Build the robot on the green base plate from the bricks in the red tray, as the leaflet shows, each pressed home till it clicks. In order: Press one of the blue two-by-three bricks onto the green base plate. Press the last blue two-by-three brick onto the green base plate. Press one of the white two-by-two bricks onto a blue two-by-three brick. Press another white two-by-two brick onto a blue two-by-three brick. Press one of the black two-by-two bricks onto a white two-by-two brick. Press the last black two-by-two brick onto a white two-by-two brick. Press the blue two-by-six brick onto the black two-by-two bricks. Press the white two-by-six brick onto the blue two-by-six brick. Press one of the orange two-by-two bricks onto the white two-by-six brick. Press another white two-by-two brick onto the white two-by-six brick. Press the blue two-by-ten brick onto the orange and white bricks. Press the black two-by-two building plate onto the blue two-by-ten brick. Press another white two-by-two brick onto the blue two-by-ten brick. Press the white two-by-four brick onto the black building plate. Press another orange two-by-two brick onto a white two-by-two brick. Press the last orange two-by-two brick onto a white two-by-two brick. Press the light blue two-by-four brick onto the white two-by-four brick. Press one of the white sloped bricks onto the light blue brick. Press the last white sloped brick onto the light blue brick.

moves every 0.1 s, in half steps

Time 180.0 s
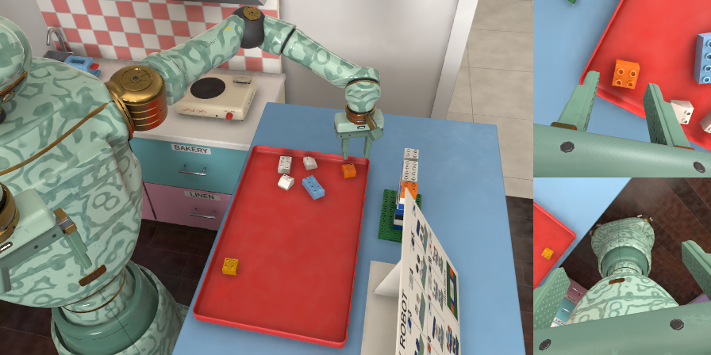C547 R428625328500600500426499433110e362588304 L548719477500600500400500492044e485638500

L485558529500492500500
L491544515500494500500
L496524505
hold
hold
hold
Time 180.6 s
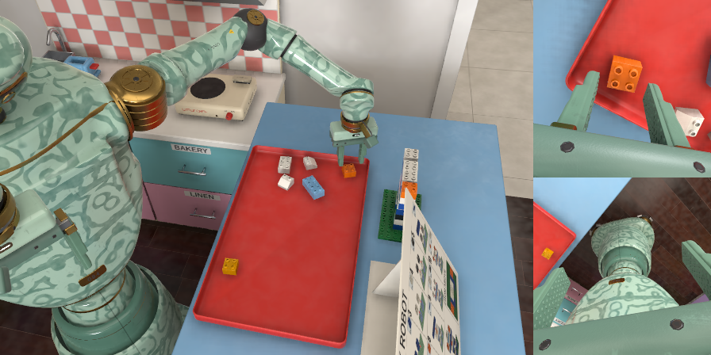C547 R428625327500600500426499433110e362588304 L546729482500600500401500487044e486638499

L498512501
L496526500502502499500
L496534500
L497532499
L498526501
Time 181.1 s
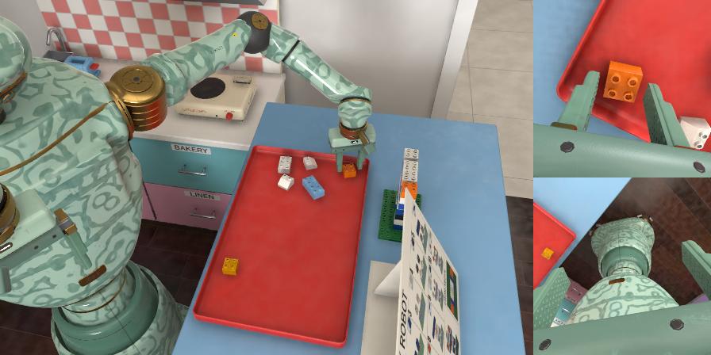C547 R428625327500600500426499433110e362588304 L545735482500600501401500488044e488640498

L500516500
L500506500
hold
hold
L498500501500500500460
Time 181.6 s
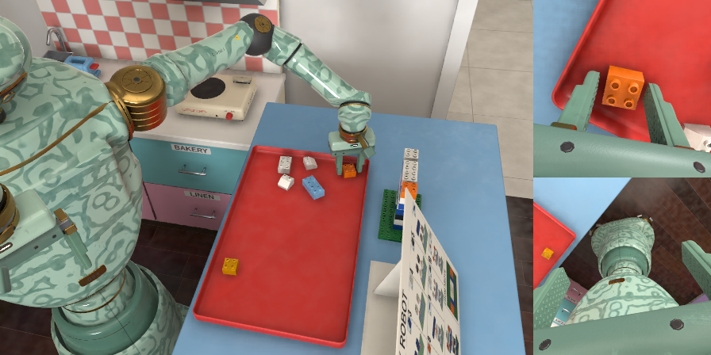C547 R428625327500600500426499433110e362588304 L545737482500600501401500488044e489640497

L500500500500500500460
L500500500500500500460
L500498500500500500490
L498488501500500500490
L498468501500500500490
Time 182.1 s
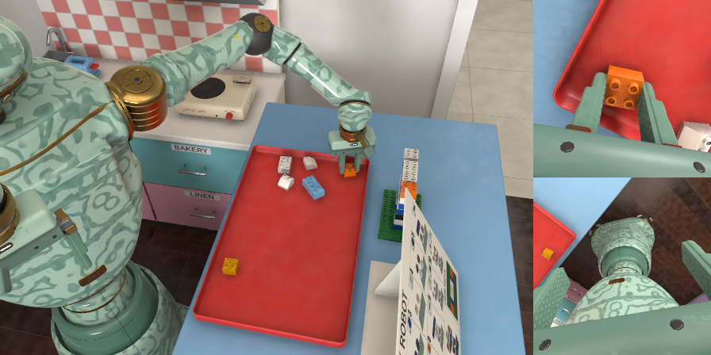C547 R428625327500600500426499433110e362588304 L545737482500600501401500488030e488640497

L502444499500502500500
L508424495500508500500
L517412486500512500500e484492513
L529408479501516502500e500498500
L541408471501518502500
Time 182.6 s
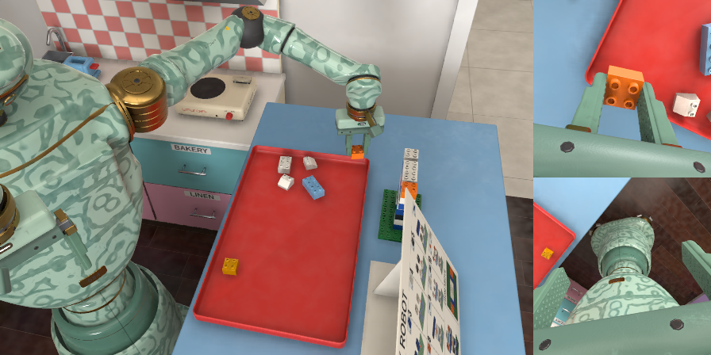C547 R428626327499600500426499433110e362589304 L548718479500600501400501496030e485638500

L549410466500520500500
L550416463500520500500
L553416461500520500500
L558420458500520500500
L565428453502520499500
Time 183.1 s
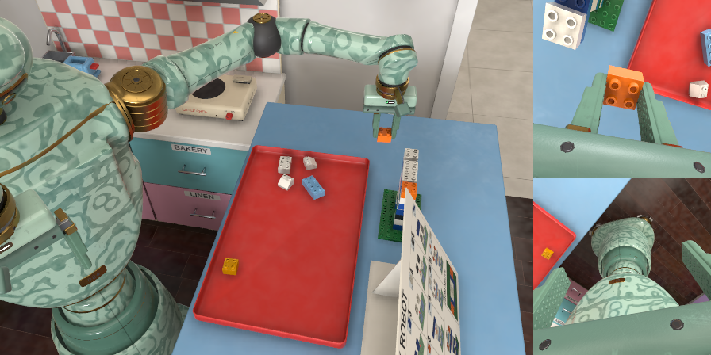C547 R428625328500600499426499433110e362588304 L564694469500600500401500515030e493638491

L567452449502518499500
L569482448500516500500
L556510457500510500500
L535526473502506499500
L514526489
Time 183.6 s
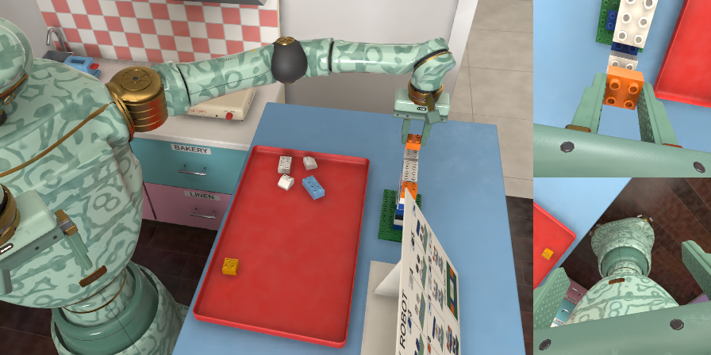C547 R428626327500600500426499433110e362588304 L577692459500600501403500524030e506641471

L505514497
L500504500
hold
hold
L498508501
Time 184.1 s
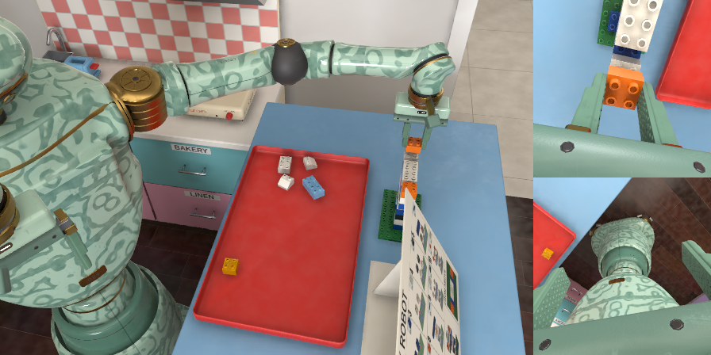C547 R428625327500600500426499433110e362588304 L577694459501600501403500525030e506642471

L498518501
L497518502
L498512504
L497506499
L498502494
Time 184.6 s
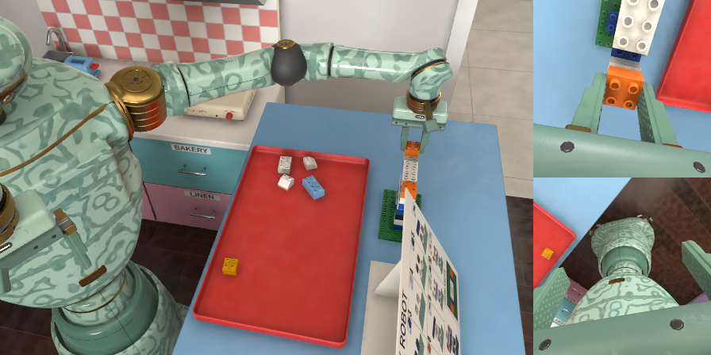C547 R428625328500600500426499433110e362588304 L577697459501600501403501525030e506643471

L501502497500500500500
L502502503
hold
L500504500
L499514498
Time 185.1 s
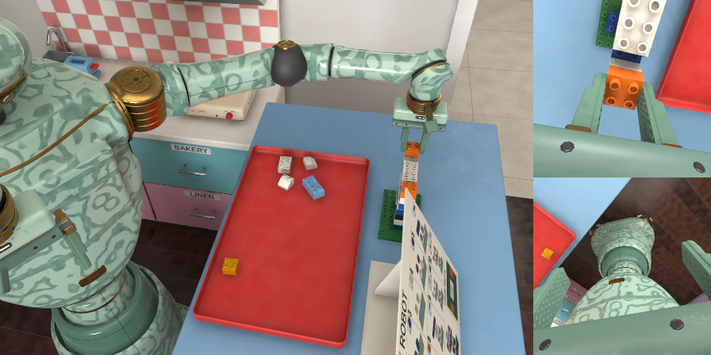C547 R428625327500600500426499433110e362588304 L577698459501600501403501525030e506643471

L498524501
L498522501
L500518500
L502510499
L502504499
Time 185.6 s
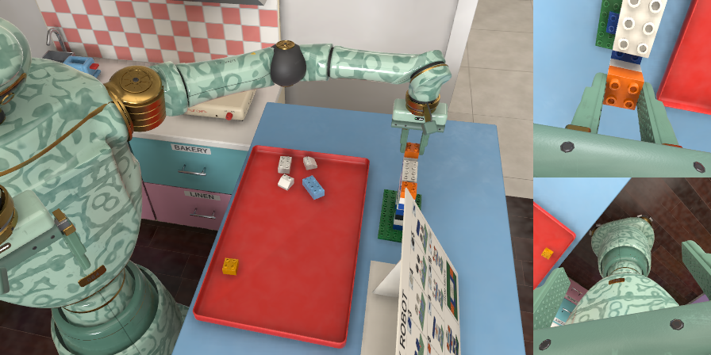C547 R428626327500600500426500433110e362588304 L577698459501600501403501525030e506644471

L500502500
hold
hold
L500502500500500500513
hold
hold
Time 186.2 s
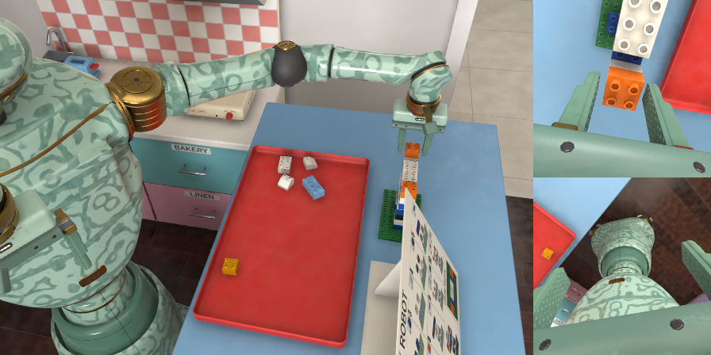C547 R428625327500600500426499433110e362588304 L577699459501600501403501525043e506644471

hold
L497486499
L497466499
L500442493497494499500
L500422481492482498500
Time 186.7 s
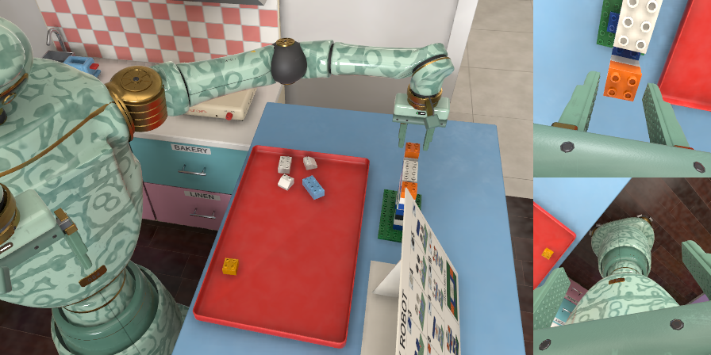C547 R428625328500600500426499433110e362588304 L577693459501600500403501523043e506642471

L497412462487472494527
L494414439486466493500
L493422423485464491500
L494428413485464491500
L493434412485464491500
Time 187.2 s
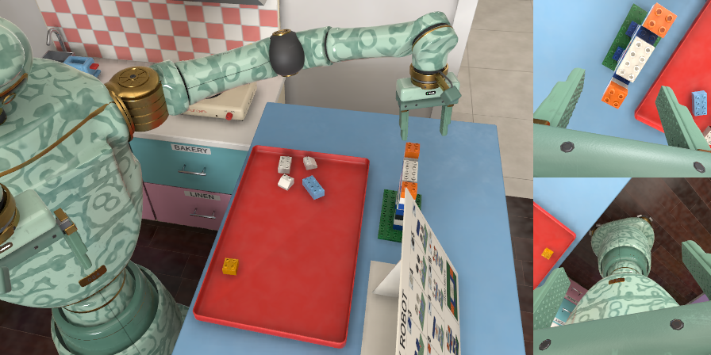C547 R428625327500600500426499433110e362588304 L576672443510599489401509494070e506637472

L494438409486466490500
L495442403485466488500
L495450401487464487500
L496462398487464487500
L496472395489464486500
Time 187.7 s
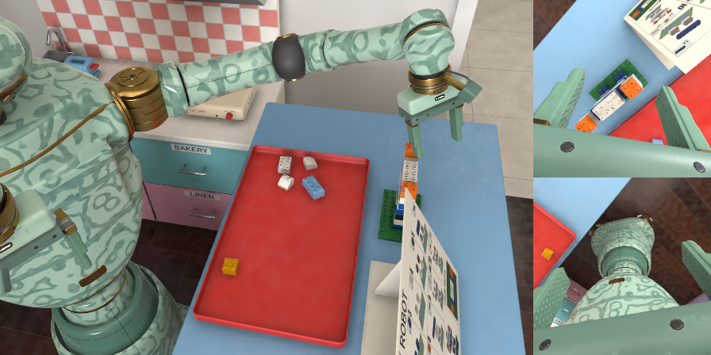C547 R428625327500600500426499433110e362588304 L575658417525595483409517461070e508636464

L498478394490464485500
L498482394490464485500e514492444
L498482397490466485500e509482447
L496482405493468485500e506474444
L498484423494474487500e503474450
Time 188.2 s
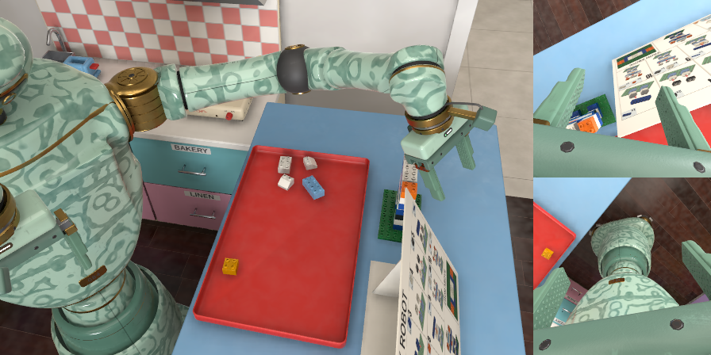C547 R428625327500600500426499433110e362588304 L575654391542590487429524434070e511633450

L497488440495480489500e503472457
L498492463497486492500e500484474
L500496486e500492488
hold
L499500503
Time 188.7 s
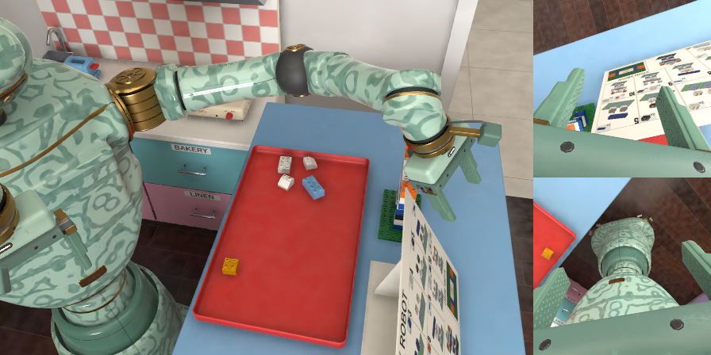C547 R428625327500600500426499433110e362588304 L575652382549587490438526426070e511629444

hold
L493500512501502502474
L482504528500502504500
L472510552502504506500
L462516570503506508500
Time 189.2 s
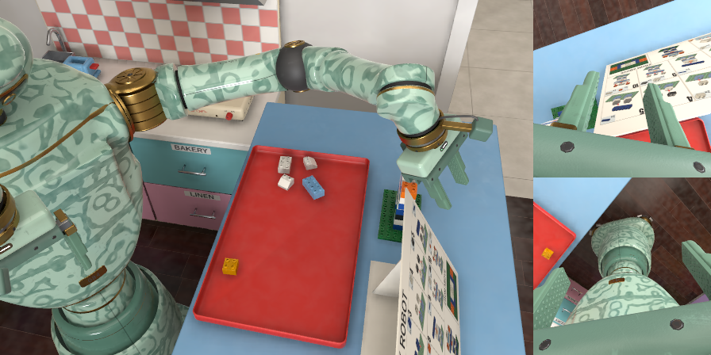C547 R428625327500600500426499433110e362589304 L572653387546588490436525428044e511630450

L454520584504508509500
L448522593503508512500
L446524597504508514500
L444526598504508514500
L444528598504508514500
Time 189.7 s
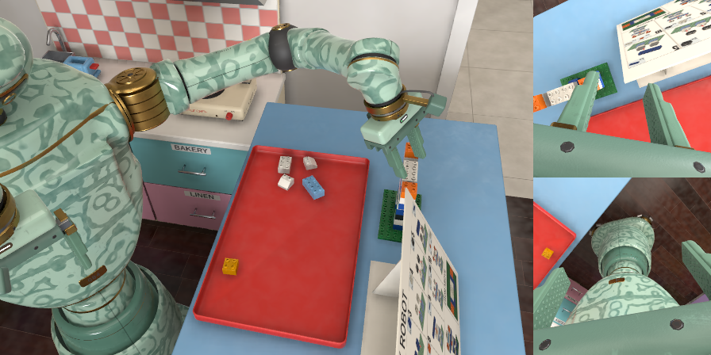C547 R428625327500600500426500433110e362589304 L561659408538592489430522432044e505634474

L445534595504508514500
L447542591505510516500
L448552586507510515500
L450564578506508513500
L453574571506508513500
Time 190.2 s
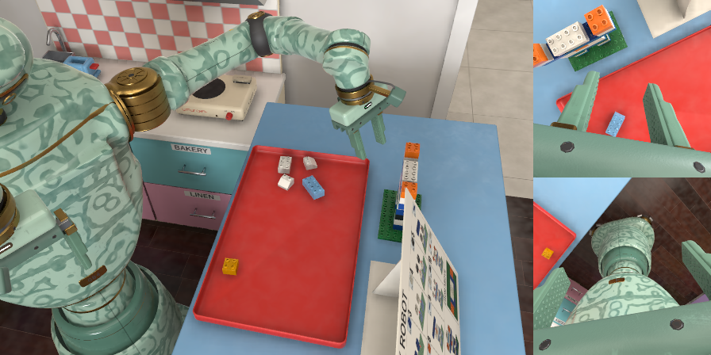C547 R428625327500600500426499433110e362589304 L546672433526596491422515440044e491638494

L456580564506508513500e450512549
L456584562506508513500e450514544
L457586559504508514500e453510538
L457584559504508514500e453508535
L457584559505508511500e454504532
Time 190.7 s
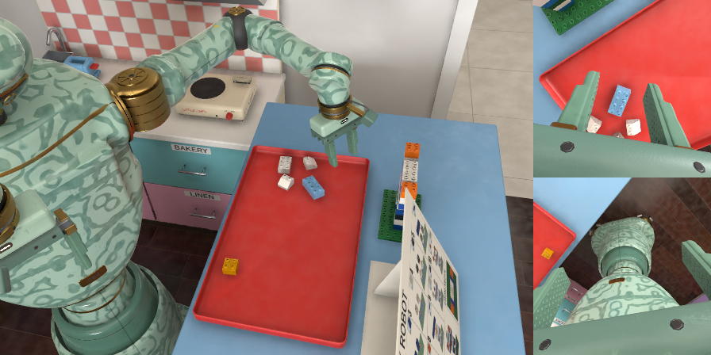C547 R428625327500600500426499433110e362589304 L534693448514599494416509446044e479640505

L458584560505508511500e456504528
L458586560506508513500e465508520
L459588558508508512500
L463584550507508510500
L469580544505508508500
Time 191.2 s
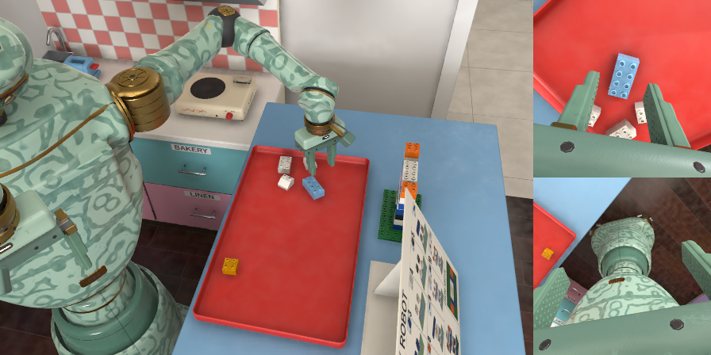C547 R428625327500600500426499433110e362589304 L524716463504600498412503453044e470642510

L477570531504506507500
L488556518503504505500e507514496
L494536509e505512497
L497516502
L498502501
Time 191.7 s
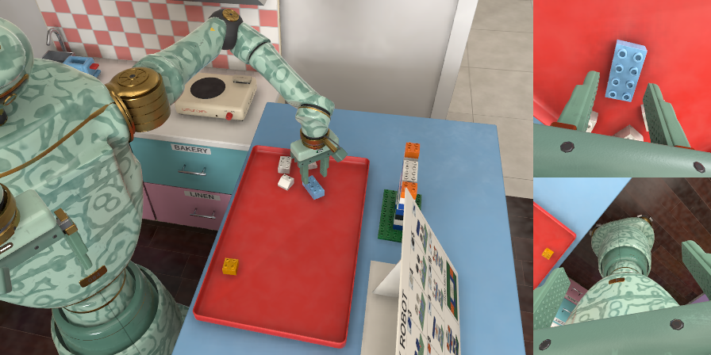C547 R428625327500600500426499433110e362588304 L520729468500600500410500456044e471643510

hold
hold
hold
L497514499
L496528498
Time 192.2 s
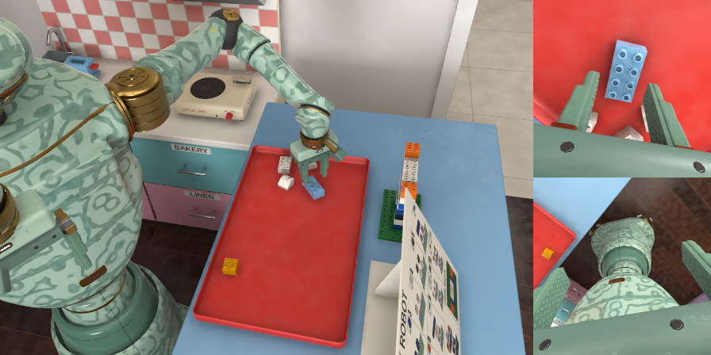C547 R428625328500600500426499433110e362588304 L520730468500600500410500456044e471643510

L499536498501500502500
L499534498
L500526500
L498516501
hold
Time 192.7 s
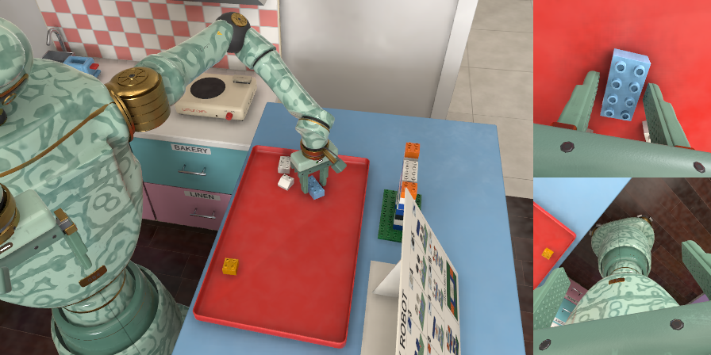C547 R428625327500600500426499433110e362589304 L520737467499600501410500456044e475644507

hold
hold
L500500500500500500460
L500500500500500500460
L500500500500500500460
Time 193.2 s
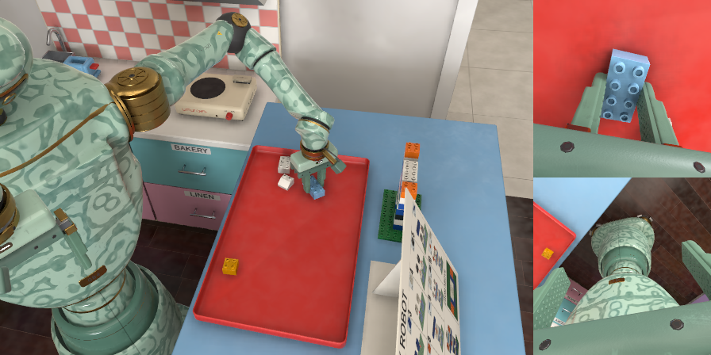C547 R428625327500600500426499433110e362589304 L520738467499600501410500456030e475644507

L500498500500500500490
L498488501500500500490
L498468501500500500490e482498512
L503442498500504500500e478492514
L512422492500512500500e485484510
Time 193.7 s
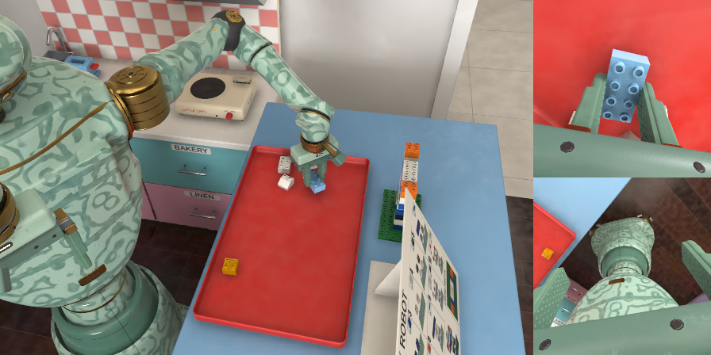C547 R428625328500600499426499433110e362588304 L521729467500600500410500457030e472644509

L527414487500522500500e503484498
L547414477500528500500e525486484
L565418468500530500500e541488476
L574424464500532500500
L579428463500532500500
